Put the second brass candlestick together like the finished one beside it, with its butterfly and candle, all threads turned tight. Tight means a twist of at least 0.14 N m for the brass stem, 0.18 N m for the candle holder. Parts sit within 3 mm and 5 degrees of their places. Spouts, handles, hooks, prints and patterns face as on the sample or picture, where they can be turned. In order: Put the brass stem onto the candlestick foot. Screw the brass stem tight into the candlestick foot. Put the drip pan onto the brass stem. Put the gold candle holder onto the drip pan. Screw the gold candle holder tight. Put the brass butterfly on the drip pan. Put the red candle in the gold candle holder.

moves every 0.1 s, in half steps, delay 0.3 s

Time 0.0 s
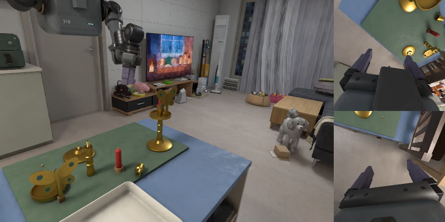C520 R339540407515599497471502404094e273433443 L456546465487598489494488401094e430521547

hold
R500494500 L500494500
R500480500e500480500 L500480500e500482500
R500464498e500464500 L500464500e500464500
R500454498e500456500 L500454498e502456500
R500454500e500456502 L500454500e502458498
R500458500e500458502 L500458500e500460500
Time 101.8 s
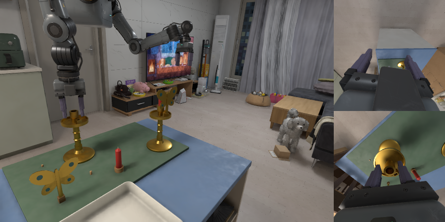C520 R417567413500600500591500541046e406422405 L526532549498598483565488425094e450508589

R500492500500486500500
R500480498500468500500
R508470489498450502500
R518464477495432507500
R527468456494424513500
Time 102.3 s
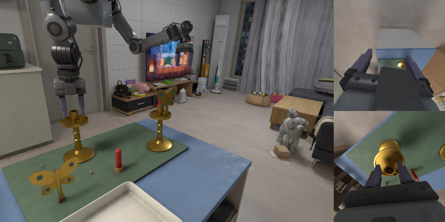C520 R417564413500600500585500552046e406420405 L526532549498598483565488425094e450508589

R537478431491422519500e526492504
R539488411488424522500
R536498400488426526500
R529508397489426531500
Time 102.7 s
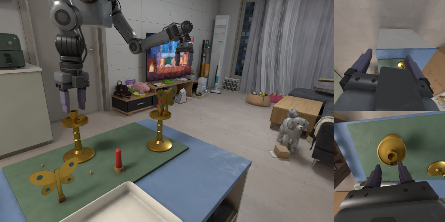C520 R423558403493599493544510589046e410415407 L526532549498598483565488425094e450508589

R519516394493426533500
R509524394496428536500
R503530395498430538500
R495538404498434538500
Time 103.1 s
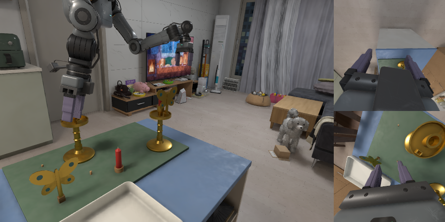C520 R429559380479595478486519597046e415424405 L526532549498598483565488425094e450508589

R485546415500440536500
R482546434501452531500
R486538459501470520500
R493526481498484512500
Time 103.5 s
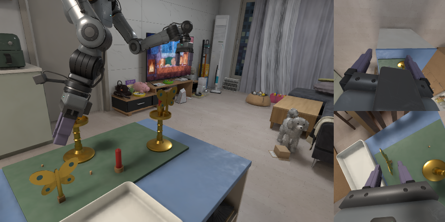C520 R429565361468588466441510580046e415439403 L526532549498598483565488425094e450508589

R499514494
R500506498
hold
hold
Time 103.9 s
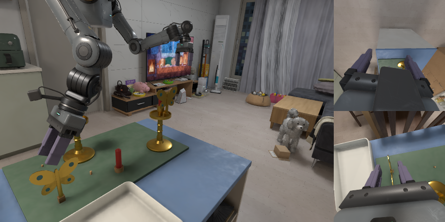C520 R426573353464584460425500567046e412456403 L526532549498598483565488425094e450508589

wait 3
R500502500500500500488
R500506500
R500516502
R500528502
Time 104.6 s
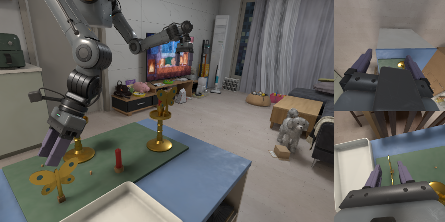C520 R427573353464584459425500567046e412456403 L526532549498598483565488425094e450508589

R500538502502498500500
R500542500
R500542500
R500540500
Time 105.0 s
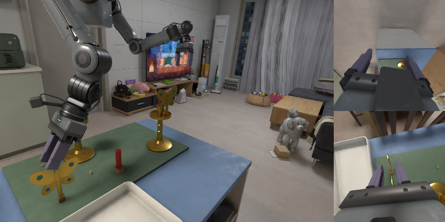C520 R426578353464584459425500567034e411460404 L526532549498598483565488425094e450508589

R502534500
R502526500
R500516500
hold
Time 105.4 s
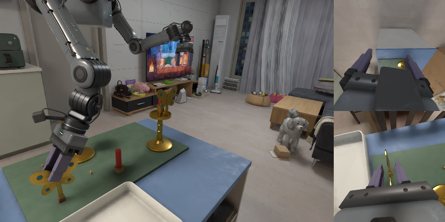C520 R427588353464584460425499566034e412472407 L526532549498598483565488425094e450508589

R500502498
hold
hold
hold
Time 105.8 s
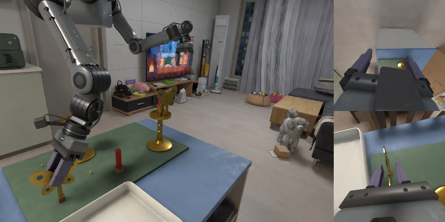C520 R426590353464584460425500566034e412474408 L526532549498598483565488425094e450508589

R500498500500500500466
hold
R500500500
hold
hold
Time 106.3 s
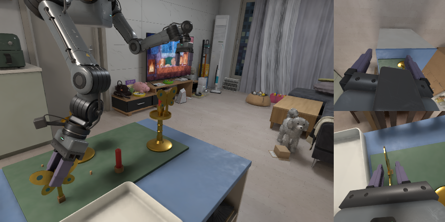C520 R426590353464584460425500566034e412474408 L526532549498598483565488425094e450508589

hold
hold
hold
hold
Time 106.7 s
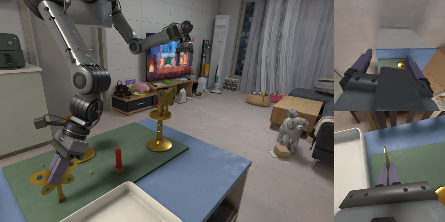C520 R427590353464584459425500566006e412474408 L526532549498598483565488425094e450508589

hold
R500494500
R500484502
R500468502
R499454506
R499436518
R497418530500502500500
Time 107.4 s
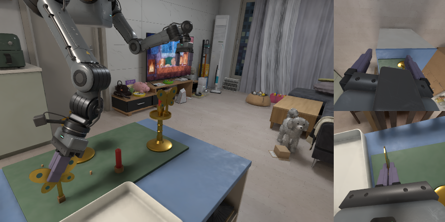C520 R427586353464584459425500566006e411470406 L526532549498598483565488425094e450508589

R495408546
R492406564
R489412579
R486420589
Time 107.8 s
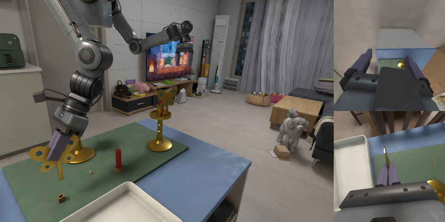C520 R426572359464584459425501566006e412456403 L526532549498598483565488425094e450508589

R487430595502504500500
R488440603
R488456603
R488472599
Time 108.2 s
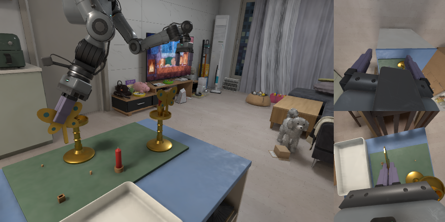C520 R424553377464584459425500566006e418429404 L526532549498598483565488425094e450508589

R491486582
R493500554
R498506528500502500500
R500504510
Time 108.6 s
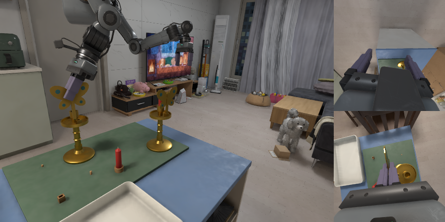C520 R421545399464584460426500567006e419420406 L526532549498598483565488425094e450508589

R502502502
hold
R500500500
hold
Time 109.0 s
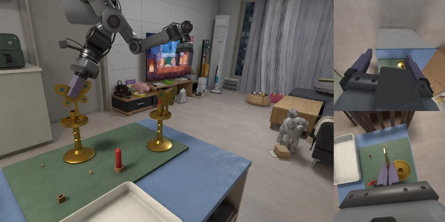C520 R421545404463584461427500568006e419424405 L526532549498598483565488425094e450508589

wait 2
R500500500
R500504500
R500510500
R500514500500498502500
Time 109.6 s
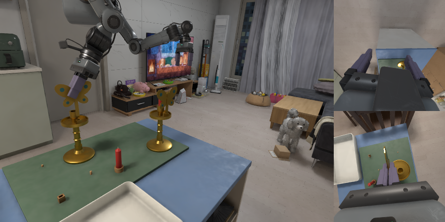C520 R421546404464584461427500568006e419424405 L526532549498598483565488425094e450508589

R500514498
R500512500500500500500
R502506500
R500504500
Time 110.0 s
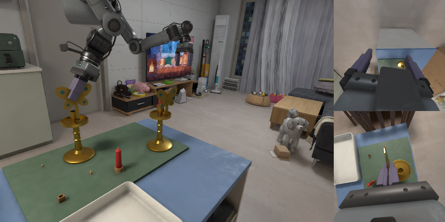C520 R421548404463584460426499567006e418428404 L526532549498598483565488425094e450508589

hold
hold
hold
hold
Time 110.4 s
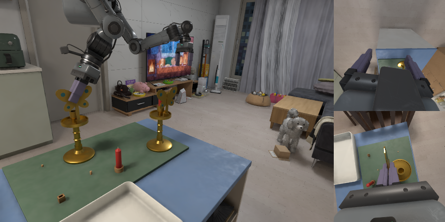C520 R421550404463584460426500568006e418429404 L526532549498598483565488425094e450508589

R500502500
R500506500
R500512500
R500514500
R500512500
R500508500
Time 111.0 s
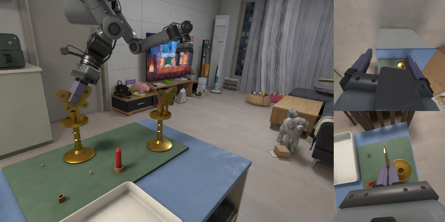C520 R421550404463584460426500568006e418430404 L526532549498598483565488425094e450508589

hold
R500502500
hold
hold
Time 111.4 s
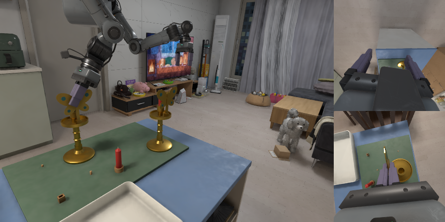C520 R421553404463584460426500568006e417433403 L526532549498598483565488425094e450508589

R500504500500500500530
hold
hold
hold
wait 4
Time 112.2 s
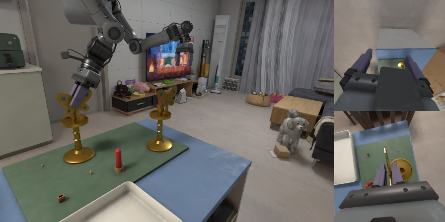C520 R421553404463584460426500568025e417434403 L526532549498598483565488425094e450508589

R500498500
hold
R500490500
R500476500
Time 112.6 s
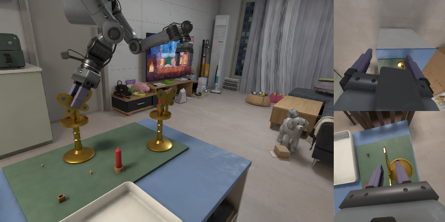C520 R421553404463584460426500568036e417434403 L526532549498598483565488425094e450508589

R502462498
R504450499500498500500
R517448497504488499500
R538458490509476497500
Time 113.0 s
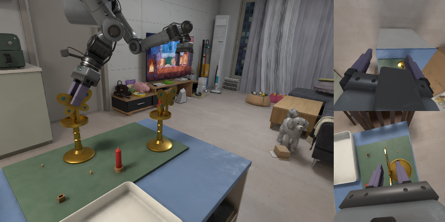C520 R421551404463584460426500567036e418431404 L526532549498598483565488425094e450508589

R561482483512458498500
R586512479517440497500
R597542477515428494500
R595566479511422494500
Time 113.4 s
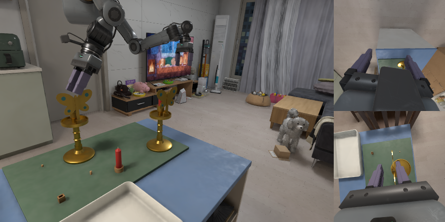C520 R427540403470586459418498556036e419416408 L526532549498598483565488425094e450508589

R584584483505422495500
R573594485501430494500
R559600487499446496500
R542602489499466496500
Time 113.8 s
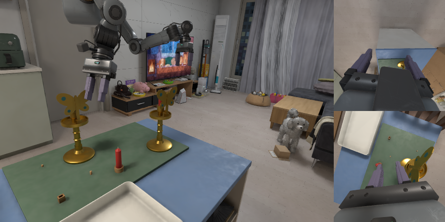C520 R445548398492591459401497512036e418420406 L526532549498598483565488425094e450508589

R527590494498482498500
R515568496
R508542499
R504518499
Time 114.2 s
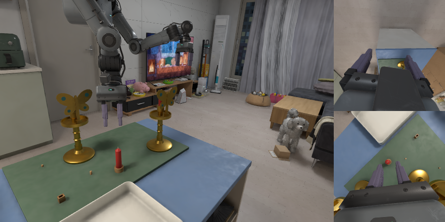C520 R459570395512591460404500471036e415441403 L526532549498598483565488425094e450508589

R500506500
hold
hold
hold
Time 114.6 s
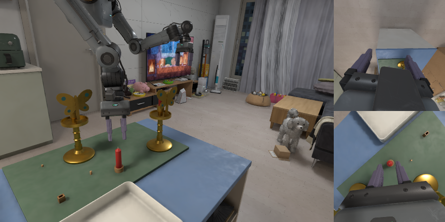C520 R461580395513591460405500468036e412453403 L526532549498598483565488425094e450508589

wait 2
R500502500
R500506498
R503516496
R503526494
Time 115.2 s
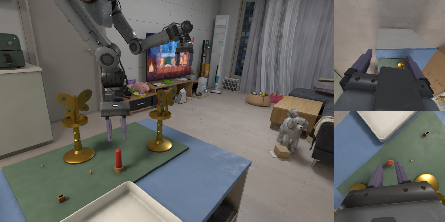C520 R461580395513591460405500468036e412453403 L526532549498598483565488425094e450508589

R501534492
R502540490500500498500
R504540490
R503538492
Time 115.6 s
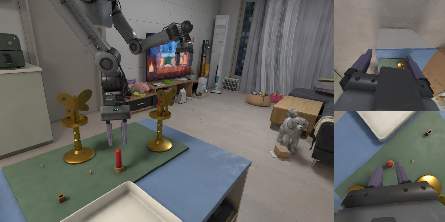C520 R461585393513591460405500468036e410459404 L526532549498598483565488425094e450508589

R503532492500500500500
R503524494
R501514496
R500506498
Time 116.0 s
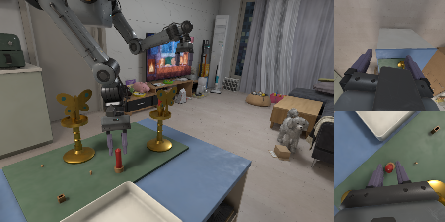C520 R462594391514591460405500468036e409468406 L526532549498598483565488425094e450508589

hold
hold
hold
R500500500500500500464
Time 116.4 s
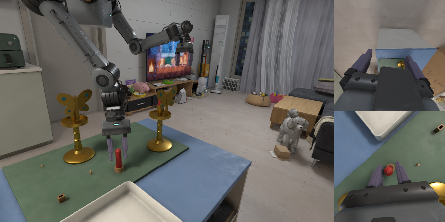C520 R462596391514591460405500468036e409470406 L526532549498598483565488425094e450508589

hold
hold
hold
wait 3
R500498500
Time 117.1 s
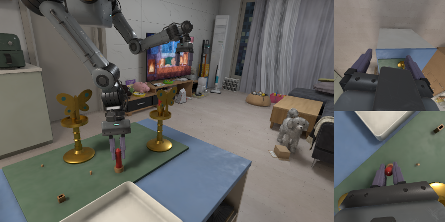C520 R462596391514591460405500468021e409470406 L526532549498598483565488425094e450508589

R500494500
R500486500
R498472500500498500500
R498456500500496500500
R494438501500490500500
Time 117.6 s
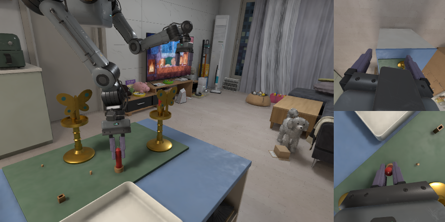C520 R462595391514591460405500468020e409469406 L526532549498598483565488425094e450508589

R487420504500482500500
R479406507502474500500
R474396512502468502500
R469392515504466503500
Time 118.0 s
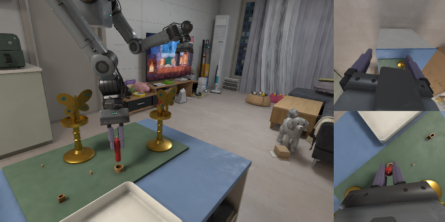C520 R461583391516590461407501463019e410458403 L526532549498598483565488425094e450508589

R463394516506466503500
R457396517505464505500
R454400521505464505500
R448404524505466505500e515396559
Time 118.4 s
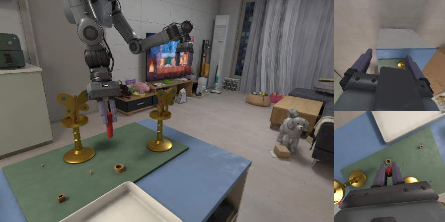C520 R455560394524591467419500441019e420426405 L526532549498598483565488425094e450508589

R439408527505466505500
R437420528504468503500
R434434530502470500500
R434454532500476500500
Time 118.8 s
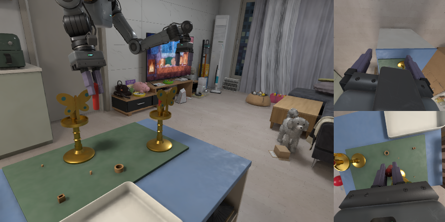C520 R443538399527593477437500422019e426399417 L526532549498598483565488425094e450508589

R436478530498486498500
R443506527499492496500
R450532524499496494500
R465548519497500493500
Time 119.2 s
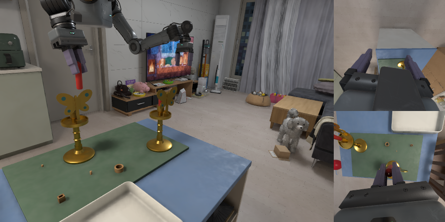C520 R427525407531594484454500411019e421386426 L526532549498598483565488425094e450508589

R478558513497500495500
R489558508497500495500
R497554506497500495500
R501546504
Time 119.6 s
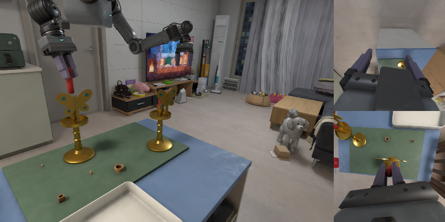C520 R419532411535592483455500411019e415394418 L526532549498598483565488425094e450508589

R502534502
R502520500
R502510500
hold
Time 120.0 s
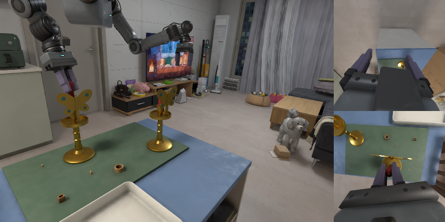C520 R419544412538591481456500410019e411408410 L526532549498598483565488425094e450508589

hold
R500500500500500498500
hold
hold
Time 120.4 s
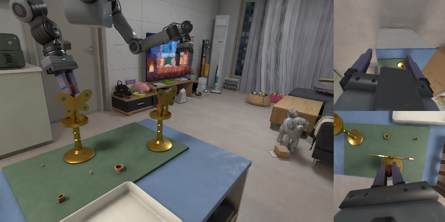C520 R419546412537591481456500410019e410411408 L526532549498598483565488425094e450508589

hold
R498500500500500502500
R498502500
R500508500503500505500
R502514500505500507500
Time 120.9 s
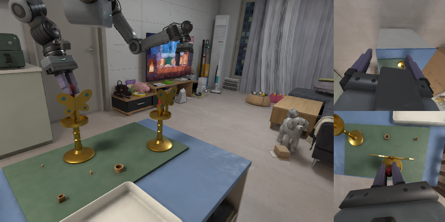C520 R419546412538591481456500410019e410411408 L526532549498598483565488425094e450508589

R502514498
R500514500
R498514500
R500512500
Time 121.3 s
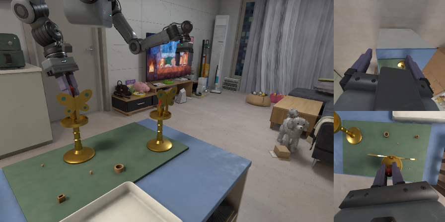C520 R419548412535592483456500410019e411412408 L526532549498598483565488425094e450508589

R500510500
R500508500
hold
hold
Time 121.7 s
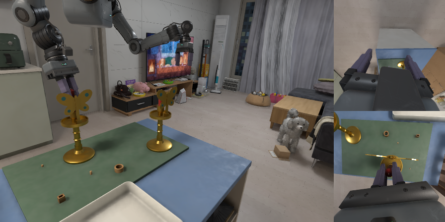C520 R419550412535592483456501410019e410414407 L526532549498598483565488425094e450508589

R500508500
R500510500
R500516500
R500522500
R500524500
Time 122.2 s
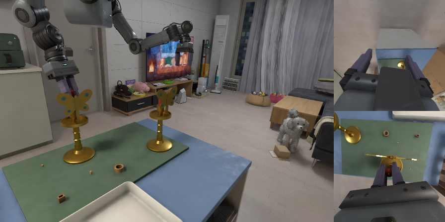C520 R419550412535592483456501410019e410414407 L526532549498598483565488425094e450508589

R500524500
R500518500
R498518502
hold
